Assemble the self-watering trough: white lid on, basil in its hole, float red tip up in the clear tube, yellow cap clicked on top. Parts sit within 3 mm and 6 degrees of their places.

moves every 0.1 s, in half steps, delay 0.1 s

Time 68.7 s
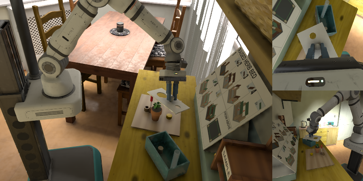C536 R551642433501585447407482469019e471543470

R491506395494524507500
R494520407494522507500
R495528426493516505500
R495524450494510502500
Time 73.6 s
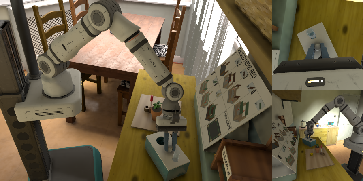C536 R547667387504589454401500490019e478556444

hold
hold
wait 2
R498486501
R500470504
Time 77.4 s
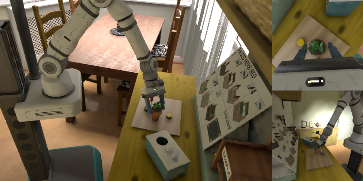C536 R539673451524589461415500447068e472544474

R500500500500500500496
hold
hold
R500498500500500500496
hold
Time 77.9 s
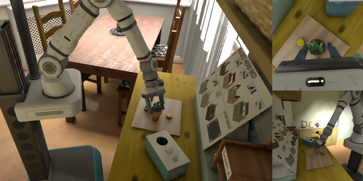C536 R539673451524589461415500447064e472544474

R500500500500500500496
R500500500
R500500500500500500496
hold
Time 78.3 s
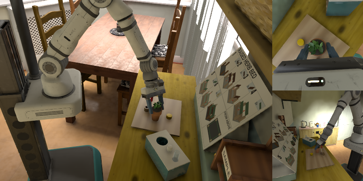C536 R539673451524589461415500447056e472544474

hold
hold
R500500500500500500496
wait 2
R500484500
R500468500
R500448494
R500434485
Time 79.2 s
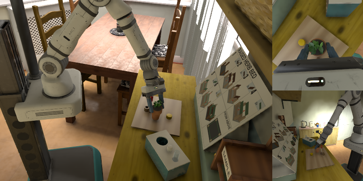C536 R539670451524589461415500447054e470543474

R501430467500498500500
R500436448
R502446426500496500500
R504456410500496500500
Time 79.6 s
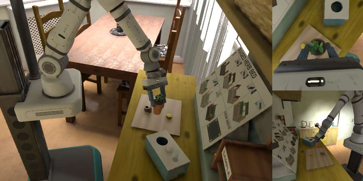C536 R539656444525589461416500446054e460537471

R504468401500496500500
R505478398497496499500
R505486396497496499500
R504492399498496501500
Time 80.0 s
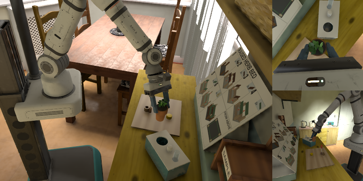C536 R541649423526589462417500444054e457536463

R503502408500496500500
R503508423
R502516452497498499500
R501518476
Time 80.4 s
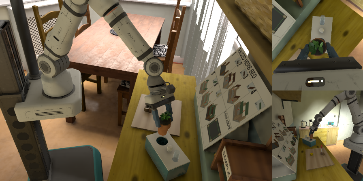C536 R541649403527589463419500442054e459538454

R501512491
hold
hold
hold
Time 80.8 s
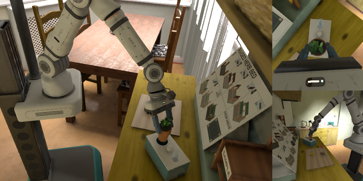C536 R542652400527588462419500441054e461540452

hold
R500514500
R498530501
R500542500
R501546502
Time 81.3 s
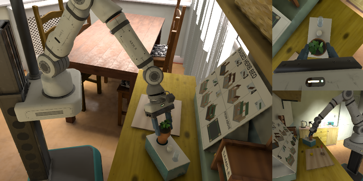C536 R542656400527588462419500441054e462541452

R500540500
R500532500
R498524501
R498520501
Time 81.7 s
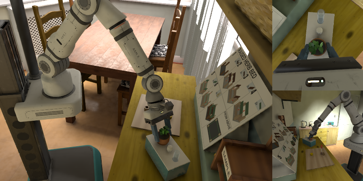C536 R542665400527588462419500441054e467545449

R500510500
hold
hold
R498500501500500500510
hold
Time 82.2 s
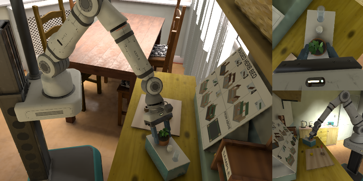C536 R542667400527588462419500441054e468546449

hold
hold
hold
hold
R500482500
